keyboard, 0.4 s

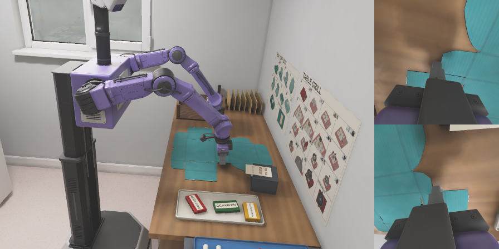R 214 778 1231, 13 98 12, -2 12 -99, 0. L 226 821 1624, 12 99 1, -2 1 -100, 0. Base. Camera 835, 3 43 90, 100 -6 0

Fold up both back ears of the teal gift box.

R> d2 r6 w56 i5
